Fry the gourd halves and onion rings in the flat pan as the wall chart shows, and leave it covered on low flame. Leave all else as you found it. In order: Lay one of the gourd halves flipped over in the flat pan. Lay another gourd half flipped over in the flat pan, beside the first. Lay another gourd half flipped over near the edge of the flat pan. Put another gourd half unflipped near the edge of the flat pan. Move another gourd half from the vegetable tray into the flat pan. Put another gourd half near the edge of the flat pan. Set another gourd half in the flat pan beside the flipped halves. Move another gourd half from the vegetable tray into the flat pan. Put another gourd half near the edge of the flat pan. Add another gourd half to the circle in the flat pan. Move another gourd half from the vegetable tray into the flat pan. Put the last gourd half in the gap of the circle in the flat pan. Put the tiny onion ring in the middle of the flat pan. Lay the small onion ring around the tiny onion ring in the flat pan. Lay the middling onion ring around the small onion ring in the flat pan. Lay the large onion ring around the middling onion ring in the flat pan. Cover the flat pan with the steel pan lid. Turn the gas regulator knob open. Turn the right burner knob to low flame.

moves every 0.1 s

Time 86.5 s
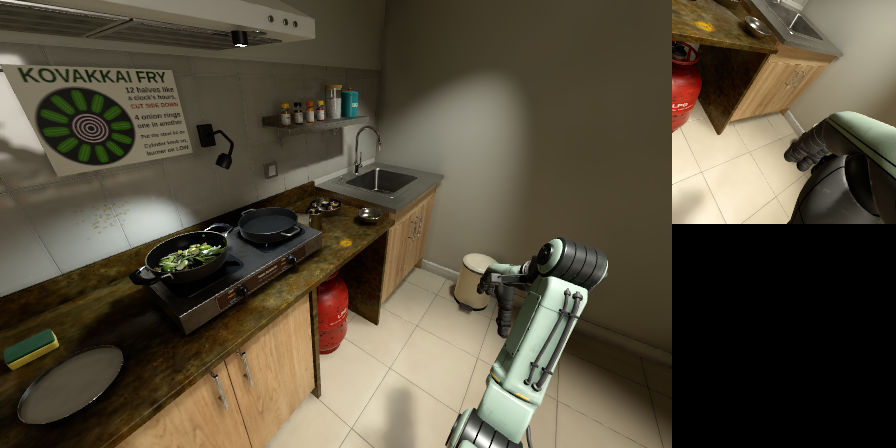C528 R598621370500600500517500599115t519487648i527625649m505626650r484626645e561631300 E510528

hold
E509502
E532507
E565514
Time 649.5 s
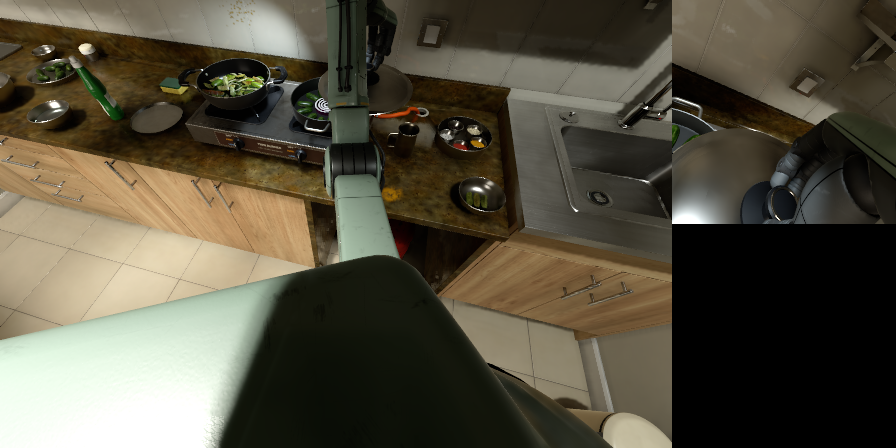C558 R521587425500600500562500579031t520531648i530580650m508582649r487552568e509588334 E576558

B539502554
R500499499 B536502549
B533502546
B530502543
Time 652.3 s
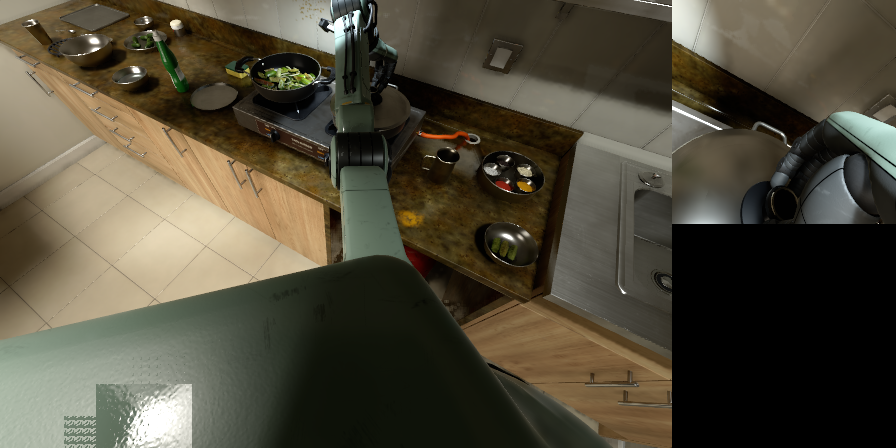C558 R528612442500600500572500569031t520531648i530580650m508582649r487552568e511583336 E576558

hold
hold
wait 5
R500499499t501515496i499492498m500492497
Rt500505499i500498499m500498499
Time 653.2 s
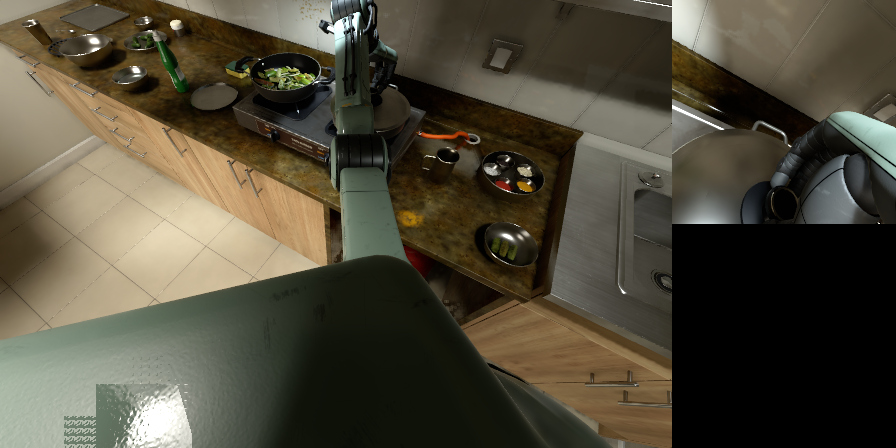C558 R528613442500600500572500569031t520530648i530580650m508582649r487552568e511584336 E576558

R500499499t500499500i500501500m500501500
hold
Ri500501500m500501500
Rt500499500i500501500
Rt500497500i500503500m500503500
Rt500493500i500508500m500507500r500498504
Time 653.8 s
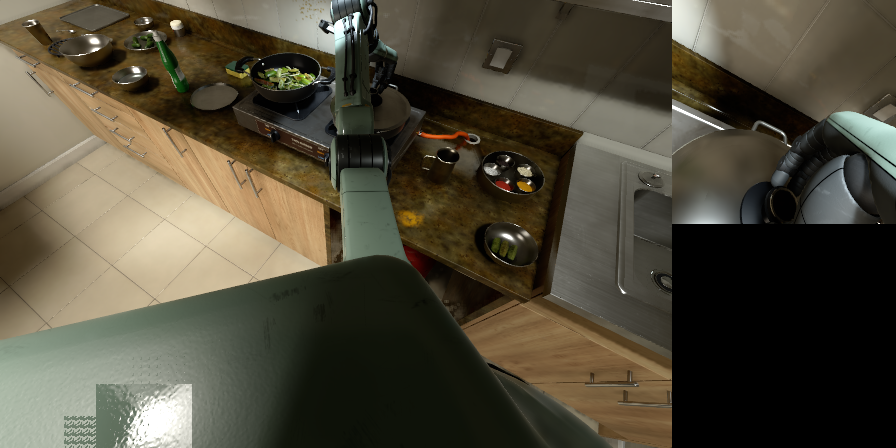C558 R528612442500600500572500569037t520527649i531583650m508585649r487552568e511584336 E576558

Rt500493500i500509500m500508500r500499506
Rm500505500r500499506
Rm500501500r500499507
hold
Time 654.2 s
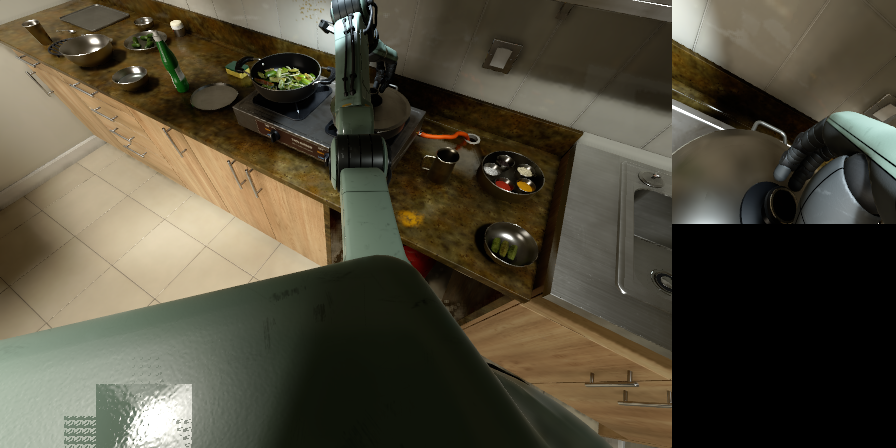C558 R528612442500600500572500569052t519521649i531591650m508592649r487550575e511584336 E576558

R500498500r500499504
R500492500r500499502
R500484499
R500476499r500500501
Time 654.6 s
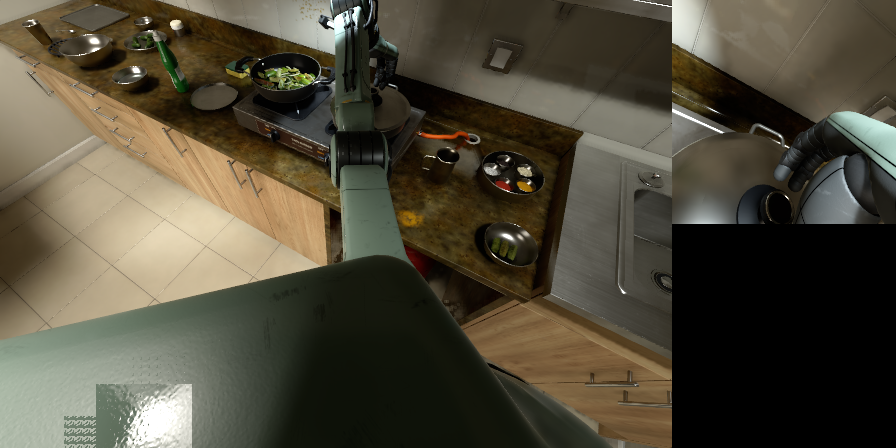C558 R528610442500600500572500569052t520521649i531592650m508592649r487548579e511582337 E576558

R500468500
R500457500
R500454499
R500471499
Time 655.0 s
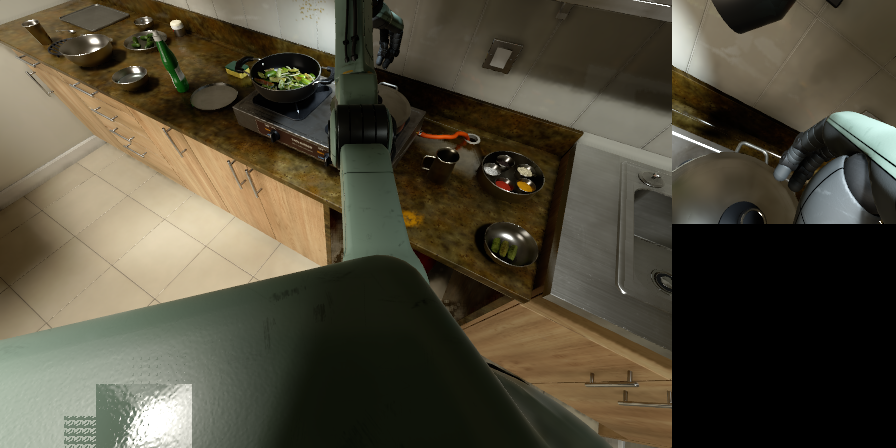C558 R528592442500600500572500569052t520520649i531592650m508592649r487549580e511569339 E576558

R500492499
hold
R500501501
hold
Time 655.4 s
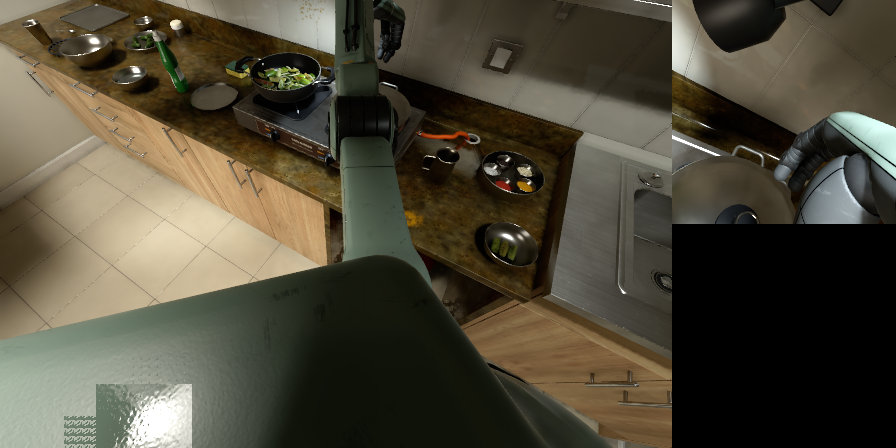C558 R528590441500600500572500569052t520520649i531592650m508592649r487549580e511568338 E576558

Rt500496501i499506502m500493498
Rt500485502i496517502m498479485
Rt500474501i493523501m499465463
Rt500474498i491523498m500472453
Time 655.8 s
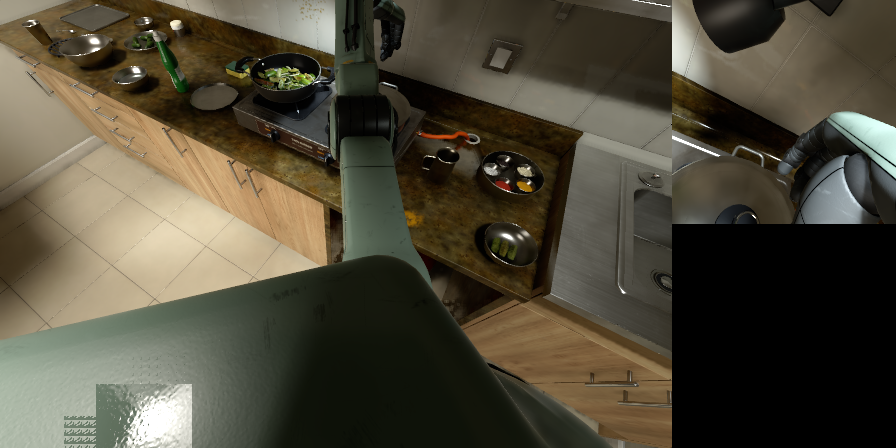C558 R528590442500600500572500569064t519505651i527609652m506568632r487549580e511568339 E576558

Rt500481497i493516496m502484463
Rt500491498i496509497m501496478
Rm500499490
Rm500500495
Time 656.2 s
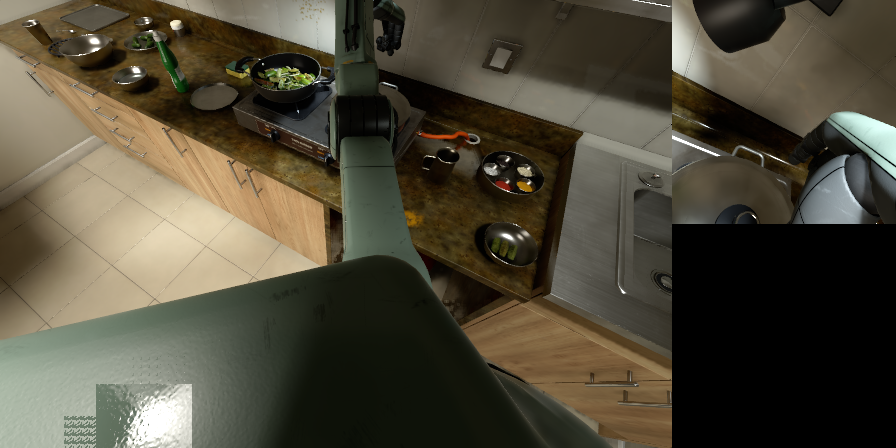C558 R528590442500600500572500569083t519487648i520625648m508553592r487549580e511568339 E576558

hold
R500500497500499499500t500502501i499493502
R499503486497497495500t500505501i500489502
R497507475495496490500t500508501i500487501
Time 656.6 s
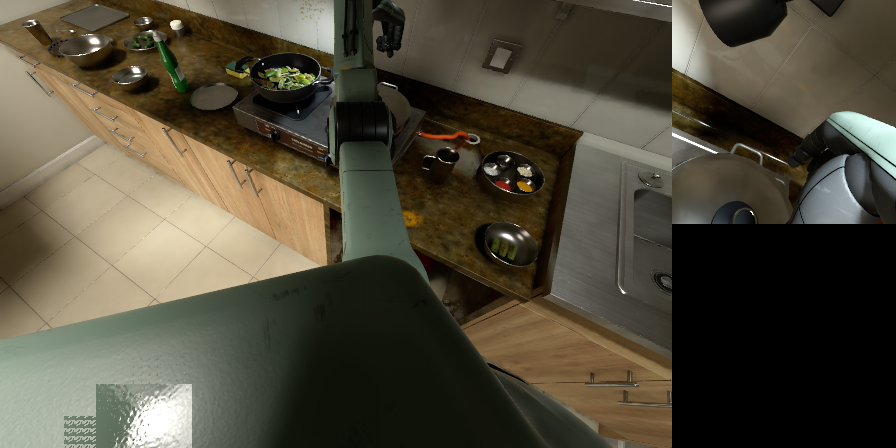C558 R528590439503600498571499571078t519489648i519619650m508553590r487549580e510572338 E576558

R497509469494495488500t500510501i500489500
R496510464493494486500t500509500i500490499
R496511459491493485500i500490500
R497512457491493484500t500504498i500490500
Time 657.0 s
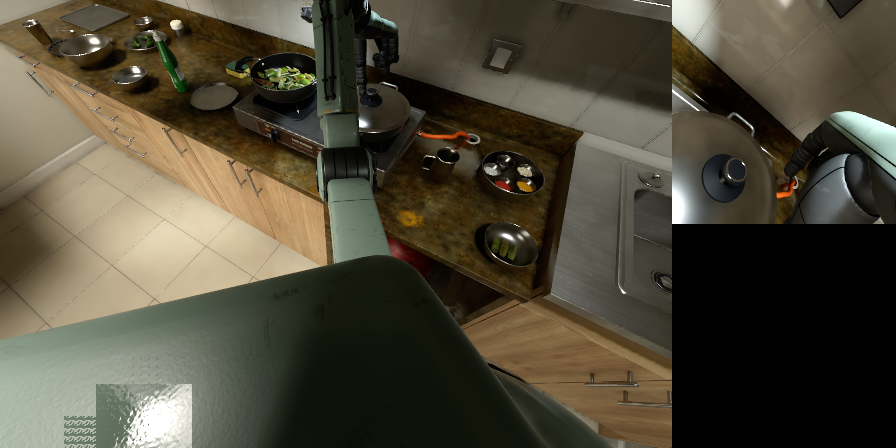C558 R528595423524597491563492577058t520501650i520604650m508553590r487549580e505592334 E576558

R497513454490492483500t500503498i500490500
R496514449489491482500t500507500i500489500
R496515446489491480500t500509500i500489500
R496516444489491479500t500511500i500489500
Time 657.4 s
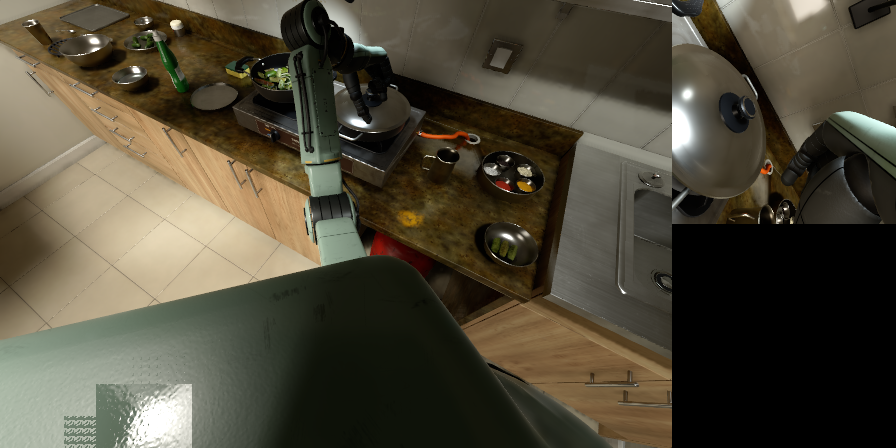C558 R527599404547587485551488585047t520506649i520592650m508553590r487549580e498614323 E576558

R496516442489491479500t500511500i500495500
R496516441489491479500t500511500i500495500
R496516442489491479500t500511500
R497515444490491480500t500511500
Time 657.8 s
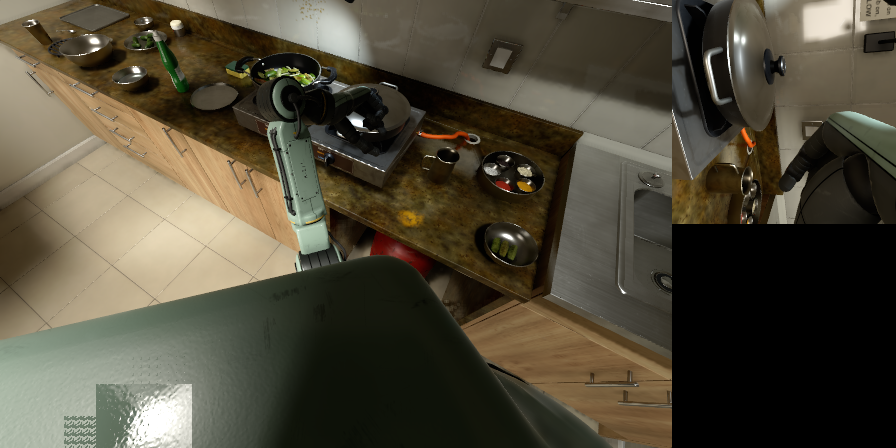C558 R527606376576563483531488594028t519521649i520584650m508553590r487549580e493636303 E576558

R497514446490492481500t500502500i500496500m500500499
R498514448490492481500t501508499i502488498m500500497r500500497
R498513449491492482500t500501500i500501500m500499500r499500500
R499512451492493483500i500502500m500500501r500500501
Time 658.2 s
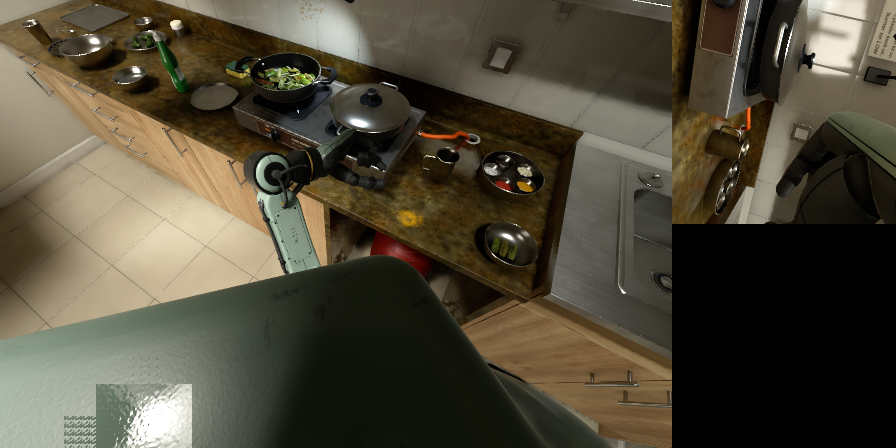C558 R526611353592537489515493599016t520529648i521576649m508552588r487549578e494652279 E576558

R499511455492494485500t500500501i499506501
R499508467494495488500t500501500
R500504484497498494500
hold
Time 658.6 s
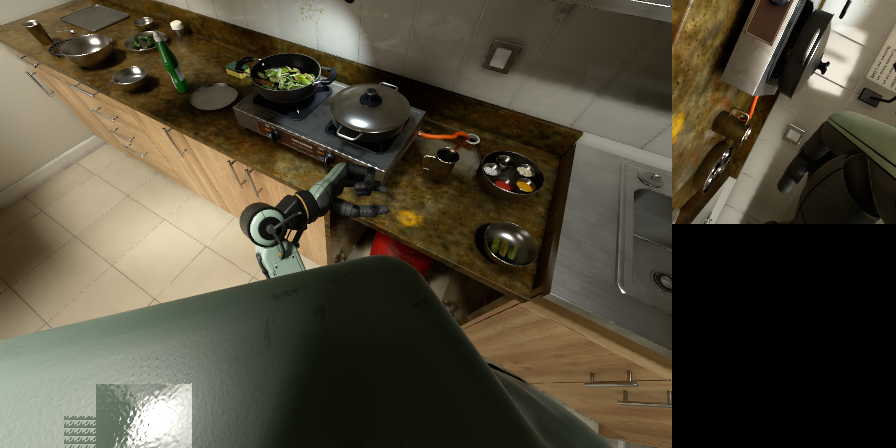C557 R526613340598521494506499600019t520529649i520582650m508553590r487549580e499659262 E576558

hold
hold
hold
hold
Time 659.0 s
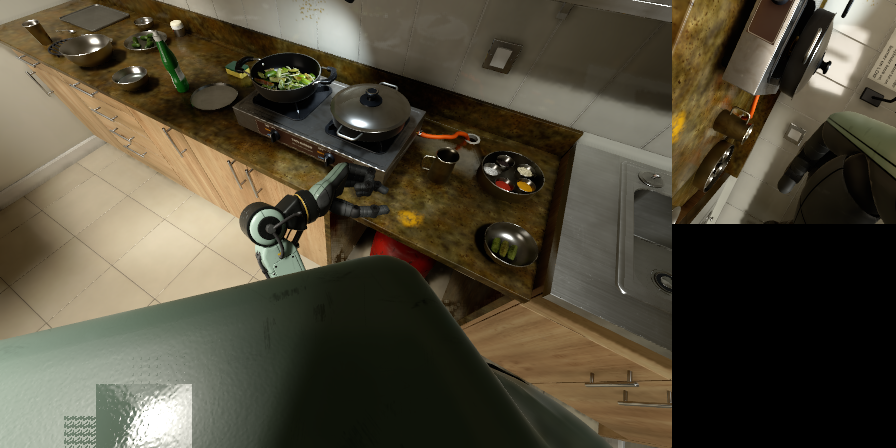C557 R527614340598521493507500600019t520529649i520582650m508553590r487549580e499659262 E576558

R500501500
R500504500e500504500
R500508500e500508500
R500511500e499512501
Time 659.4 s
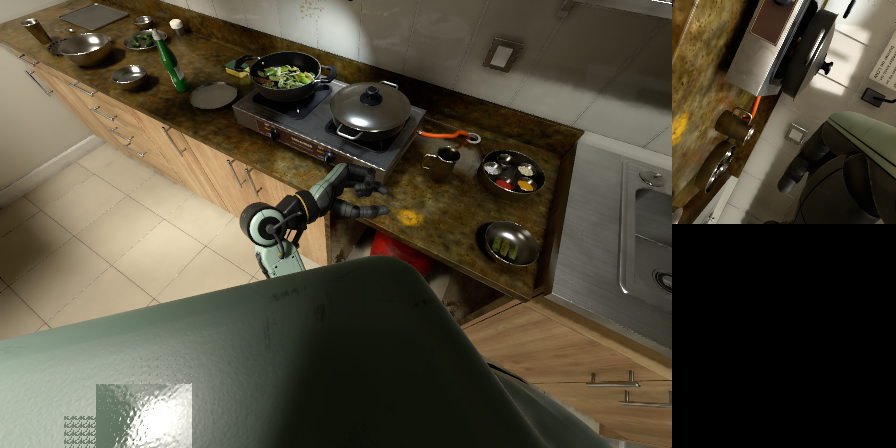C558 R527614340598521493507500600019t520529649i520582650m508553590r487549580e499659262 E576558

R500513500e499514501
R500516500e500517501
R500519500e500519500
R500523500e501521498
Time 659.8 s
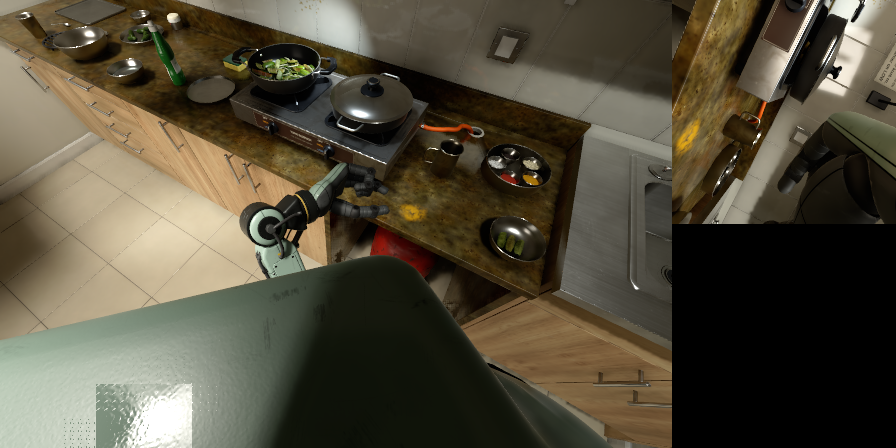C558 R527614340598521493507500600019t520529649i520582650m508553590r487549580e499659262 E576558

R500525500e502522496
R500524500e501521498
R500521500e500521499
R500519500e500520500
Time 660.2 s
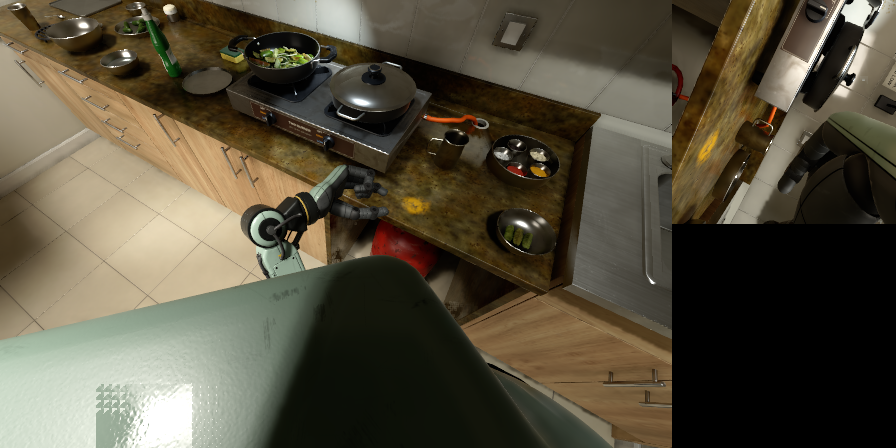C558 R526615340598521493507500600019t520529649i520582650m508553590r487549580e500659261 E576558

R500519500e500520500
R500520500e500520500
R500521500e500520500
R500519499e500520500
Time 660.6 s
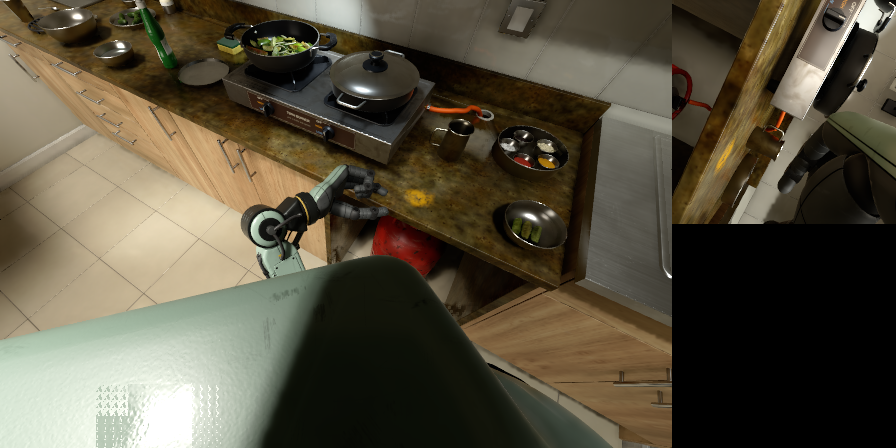C558 R526615340598521493507500600019t520529649i520582650m508553590r487549580e500659261 E576558

R500519499e500520500
R500519500e500520501
R500521500e500520500
R500520500e500520500
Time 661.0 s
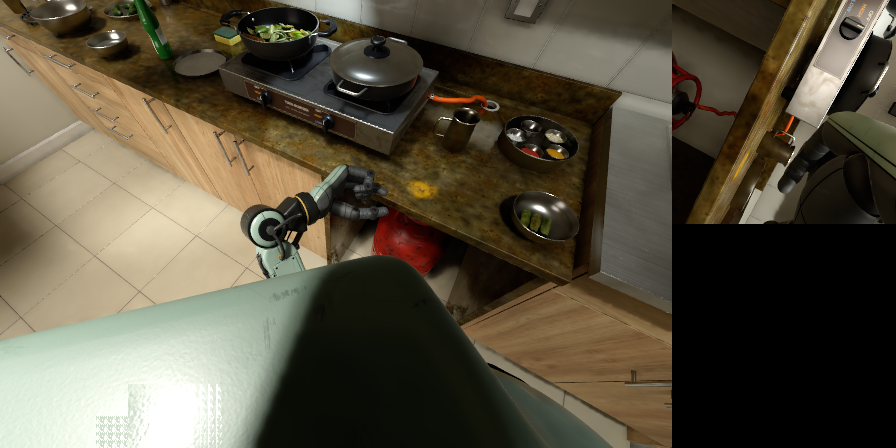C558 R526615340598521493507500600019t520529649i520582650m508553590r487549580e500659261 E576558

R500519500e500520500
R500519500e500520501
R500519500e499520501
R500521500e500521500
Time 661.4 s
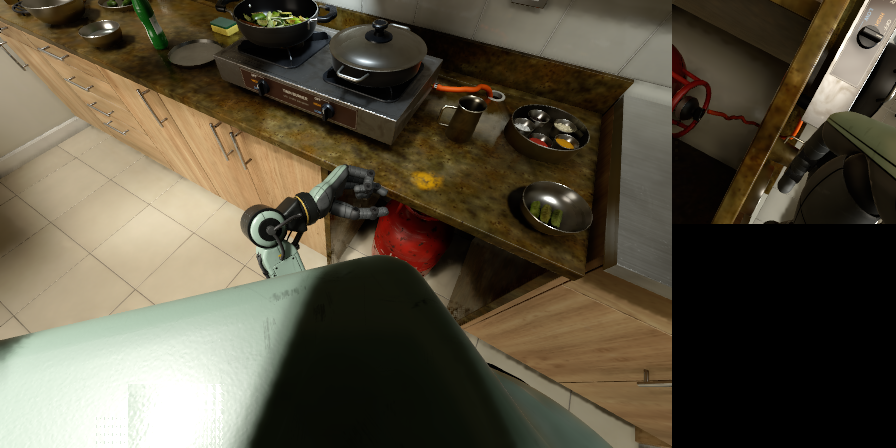C558 R526615340598521493507500600019t520529649i520582650m508553590r487549580e500659261 E576558

R500521500e500521500
R500520500e500521500
R500520500e500520500
R500520500e500520500
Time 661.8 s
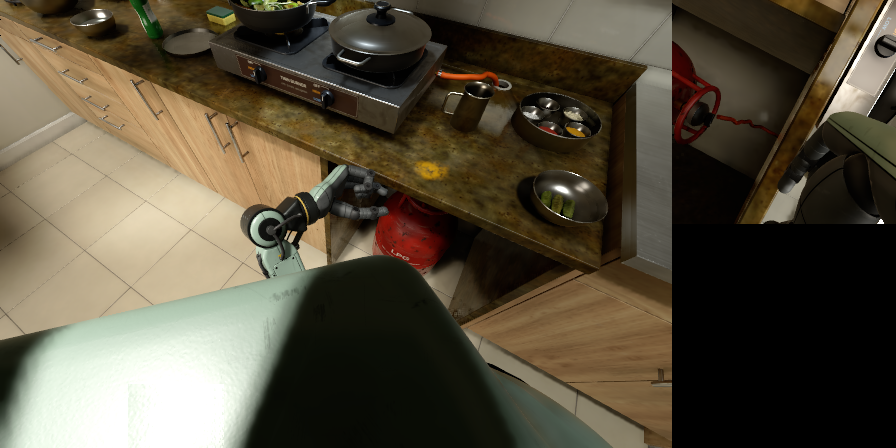C558 R526615340598521493507500600019t520529649i520582650m508553590r487549580e500659261 E576558

R500520500e500520500
R500519500e500520500
R500520500e500520499
R500520500e500520500
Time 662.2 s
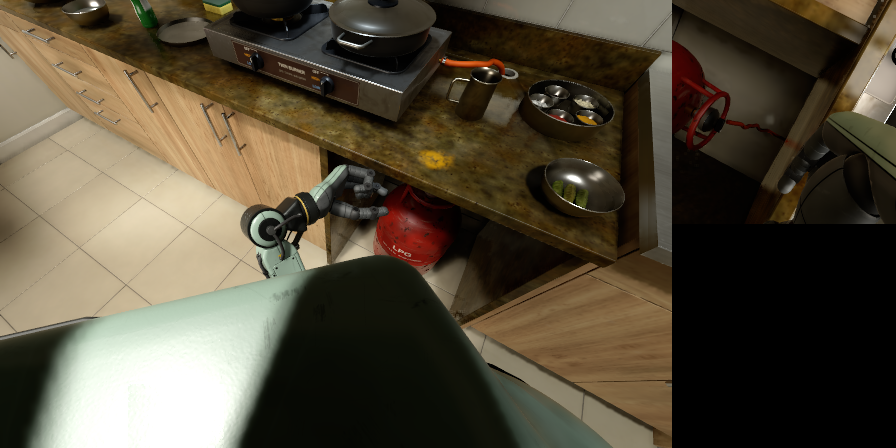C558 R526615340598521493507500600019t520529649i520582650m508553590r487549580e500659261 E576558

R500521500e500521500
R500521500e500521500
R500519500e500520501
R500518500e500520501
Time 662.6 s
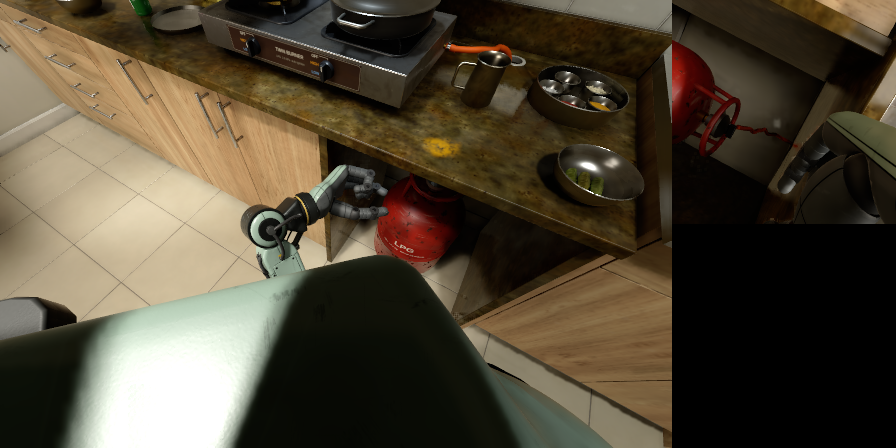C558 R526615340598521493507500600019t520529649i520582650m508553590r487549580e500659261 E576558

R500521500e500520500
R500521500e500521500
R500520499e500521500
R500520499e500521500
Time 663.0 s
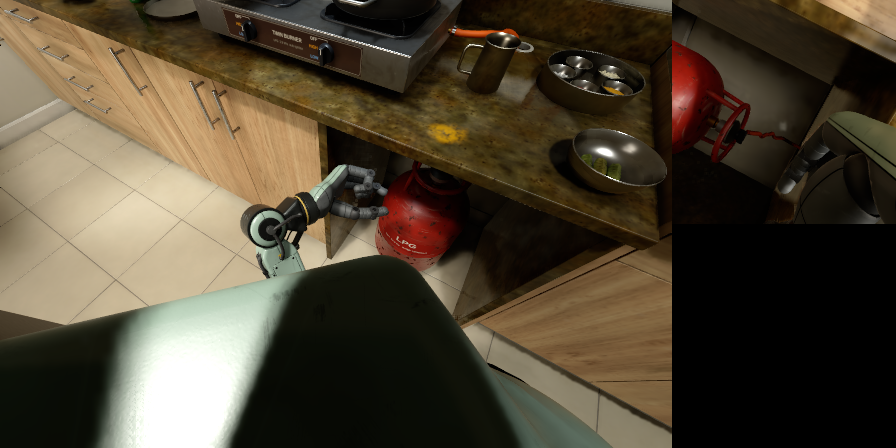C558 R526615340598521493507500600019t520529649i520582650m508553590r487549580e500659261 E576558

R500521500e500521500
R500521500e500521500
R500520500e500521500
R500519500e500520501
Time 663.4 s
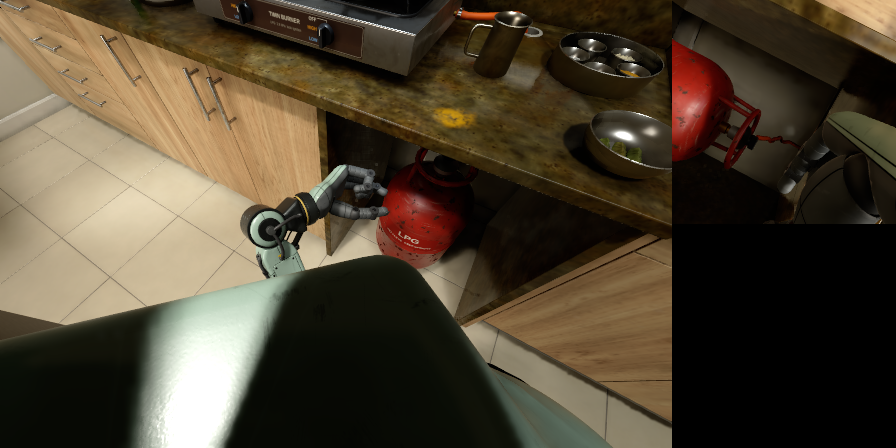C558 R526615340598521493507500600019t520529649i520582650m508553590r487549580e500659261 E576558

R500517500e499519502
R500514500e498518504
R500511500e498515503
R500508500e500509501
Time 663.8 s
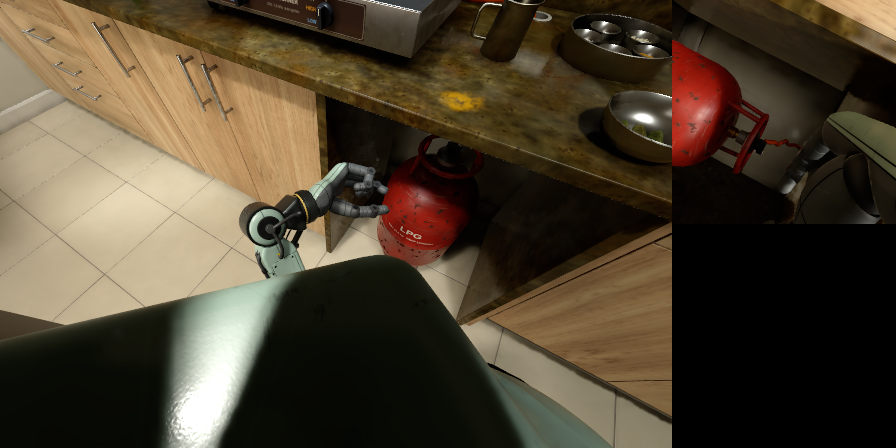C558 R526613340598521493507500600019t520529649i520582650m508553590r487549580e499659262 E576558

R500505500e500504500
hold
hold
hold
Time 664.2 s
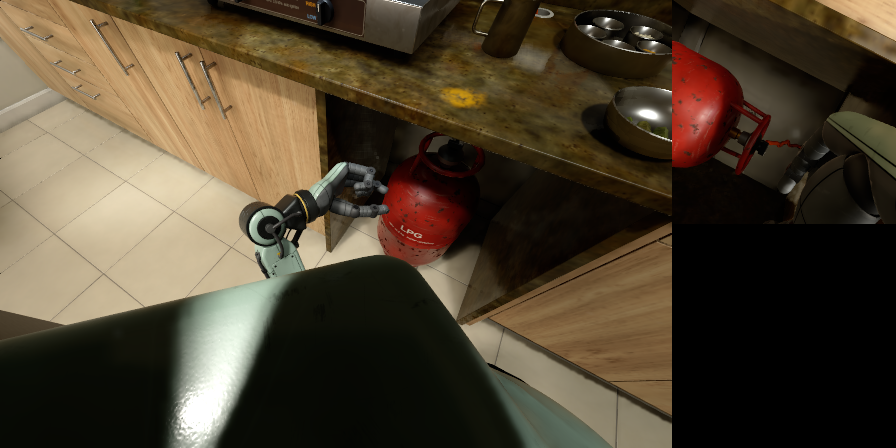C558 R526613340598521493507500600019t520529649i520582650m508553590r487549580e499659262 E576558

R515502514
R531503529500501501500
R541504538
R544504542500500502500
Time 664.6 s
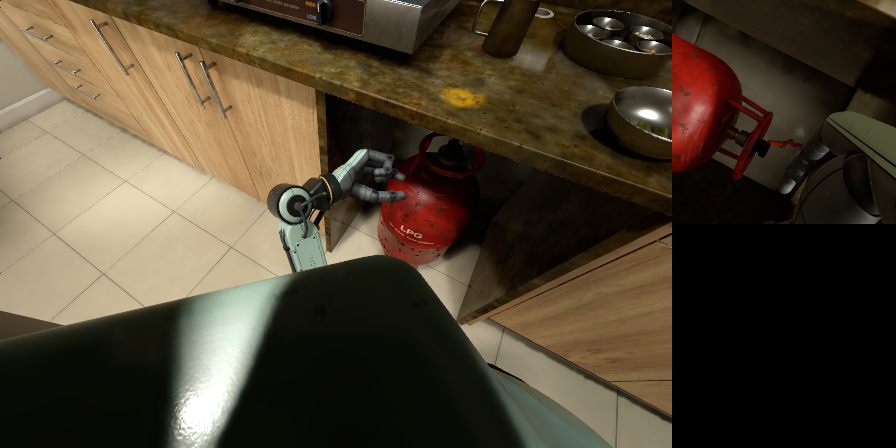C558 R540615352597522491509500600019t520529649i520582650m508553590r487549580e502658268 E576558

R547504545
R548504545500499502500
R547504544501499502500
R547504544501498502500
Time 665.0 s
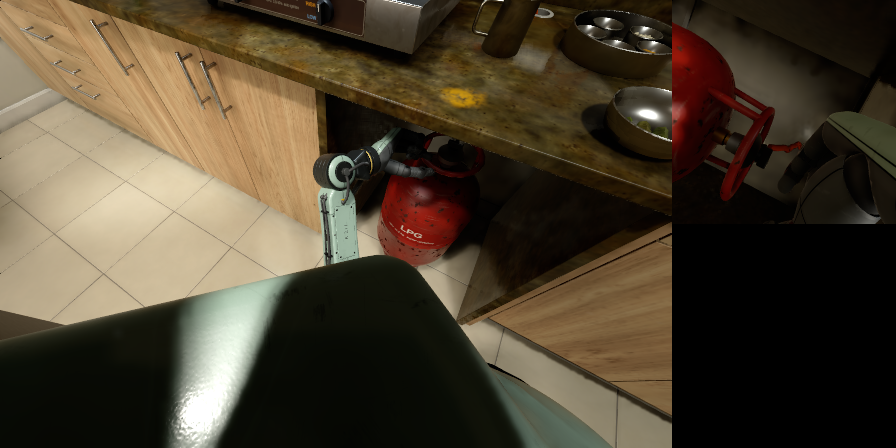C558 R561616372596525490510500600019t520529649i520582650m508553590r487549580e509653280 E576558

R548504543501498502500
R547503542501498503500
R540502536
R531501528500498502500
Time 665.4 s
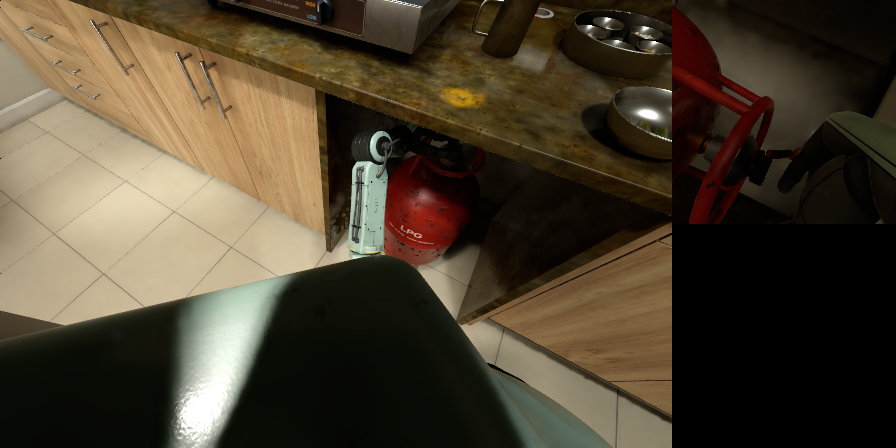C558 R579618389596528491509500600019t520529649i520582650m508553590r487549580e517647292 E576558

R518501516
hold
hold
hold
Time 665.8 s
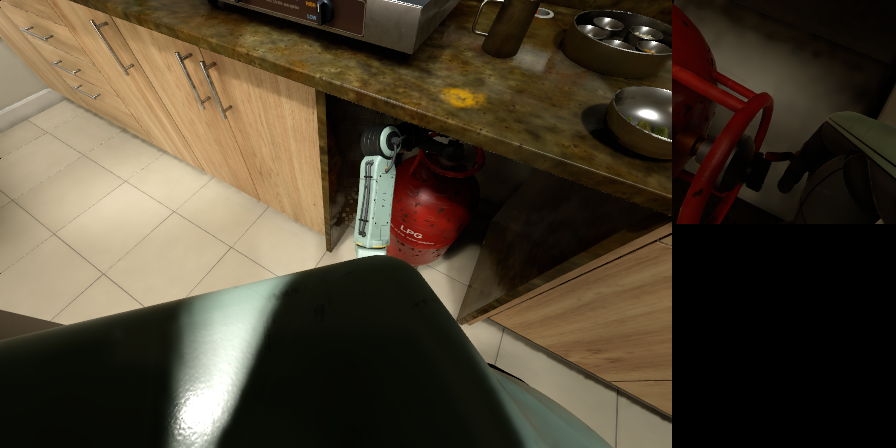C558 R582618391595529492508500600019t520529649i520582650m508553590r487549580e520645295 E576558

hold
hold
hold
R500501501
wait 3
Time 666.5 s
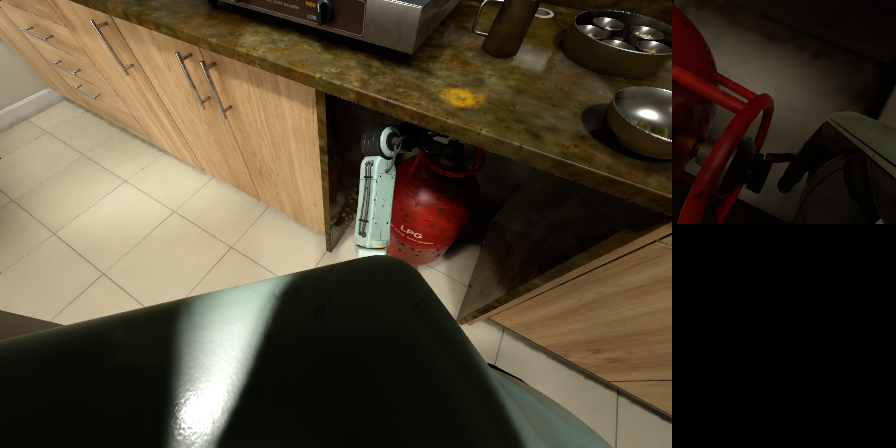C558 R582618392595529493508500600019t520529649i520582650m508553590r487549580e520645295 E576558

R507503511500500503500
R513507521501500506500
R511511518501500506500
R506514509501499506500
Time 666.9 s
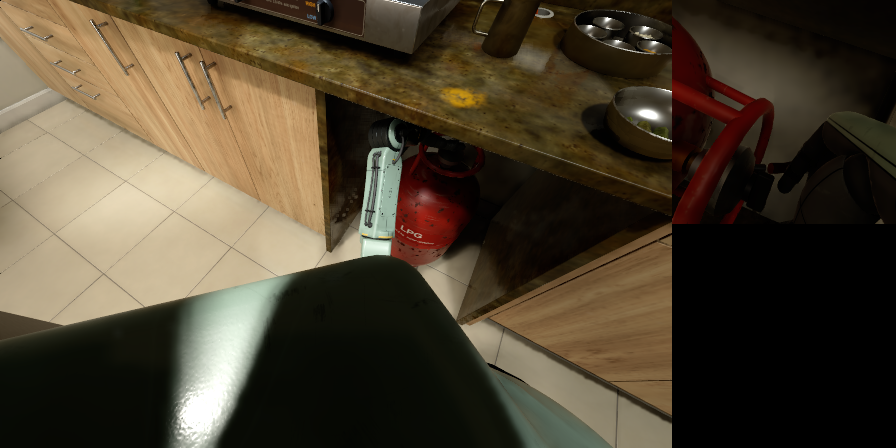C558 R586621398593535492508500600019t520529649i520582650m508553590r487549580e522642299 E576558

R502513503500499505500
R501511500500500504500
R500506500
R500502500
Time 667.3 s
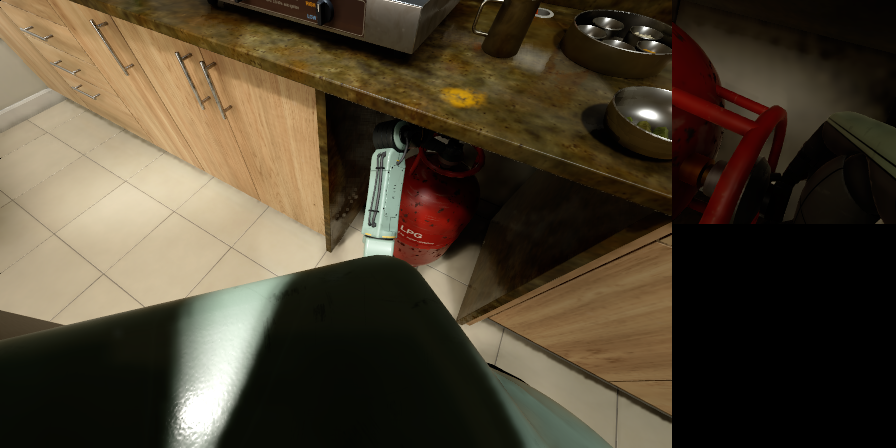C558 R586626399591540493508500600019t520529649i520582650m508553590r487549580e523642299 E576558

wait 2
Rt500503500i500496500
Rt499505500i500495500
Ri500495500
Rt500504500i501495500
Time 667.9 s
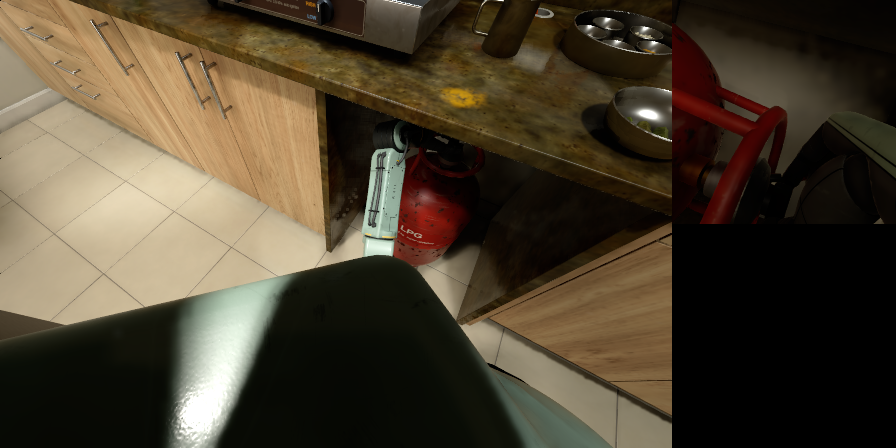C558 R586626399591540493508500600012t519534649i521577650m508553590r487549580e523642299 E576558

Rt500504500i500495500
Rt500504500i500495500
Rt500504500i500495500
Rt500504500i501494500
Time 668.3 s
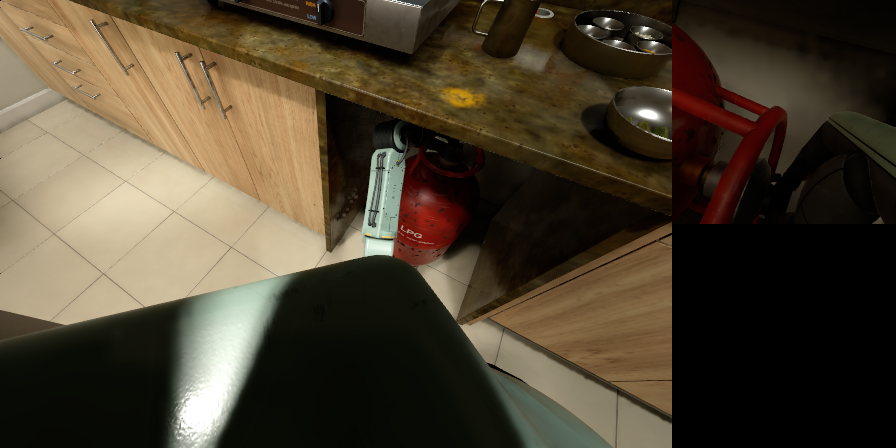C558 R586626399591540493508500600006t519538649i521572651m508553590r487549580e523642299 E576558

Rt500504500i501494500
Rt500499500i501493500
Rt500507498i501492497r500500499
Rt502522492i504477490m500500497r500500497
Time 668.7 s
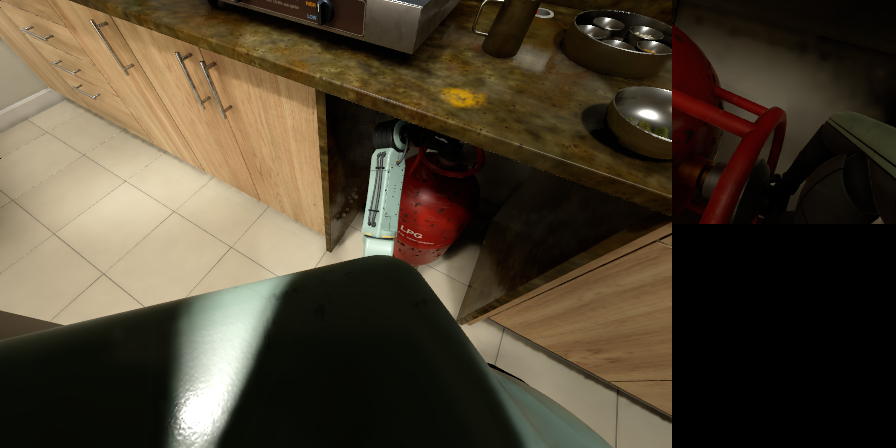C558 R586626399591540493508500600002t520539649i522568651m508553590r487549580e523642299 E576558

Rt504536485i507464481m500499496r500500496
Rt505540481i508463479
R499501499500495500500t505539482m500500496r500500497
R499501497500487501500m500500496r500500497
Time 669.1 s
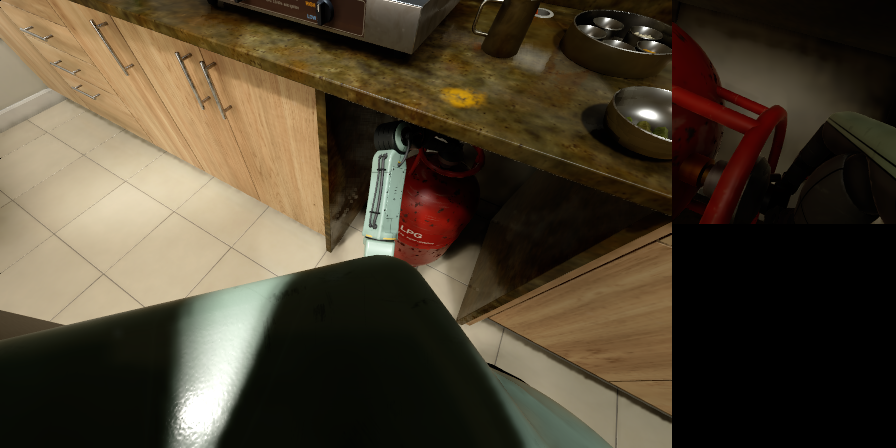C558 R586626399591540497503500600000t520542648i522566650m508552584r487549575e523642298 E576558

R500501496500482501500m500500496r500500497
R500501496500481500500t504537482m500500496r500500497
R500501496500481500500t504537483m500500496r500501497
R501501496500480500500
